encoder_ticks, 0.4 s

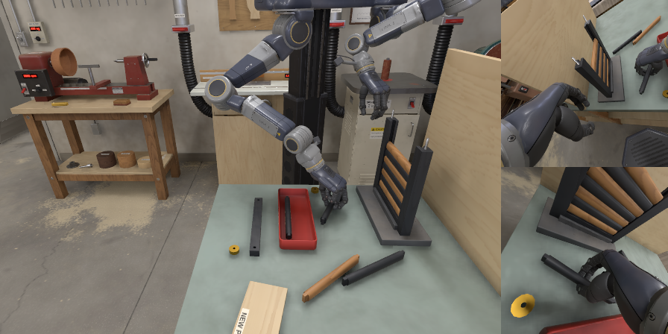R joints 95 52 -129 98 53 -30 -17, 370 -230 22, 0 0 -100, 80 60 0, 12, tips 15 34 124, 23 61 125, 6 61 125, -10 40 61, -21 40 55. L joints -14 106 -115 132 65 -92 149, 254 2 247, -1 0 -100, -100 0 1, 33, tips 15 -23 124, 23 -71 125, 6 -70 125, -10 -41 66, -22 -39 59. Torso joints 690. Base. Camera 973 -790 578, -80 37 -47, 44 90 -3
3132,2636,584,3167,2647,1704,1858,12,15,34,124,23,61,125,6,61,125,-10,40,61,-21,40,55,1886,3252,734,3546,2784,1005,3742,33,15,-23,124,23,-71,125,6,-70,125,-10,-41,66,-22,-39,59,690,0,0,2048

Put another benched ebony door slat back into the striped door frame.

3141,2704,656,3305,2662,1599,1924,0,17,54,117,22,52,122,6,52,121,-10,41,58,-21,40,52,1886,3252,734,3546,2784,1005,3742,34,15,-23,124,23,-71,125,6,-70,125,-10,-41,65,-22,-39,59,690,0,0,2048
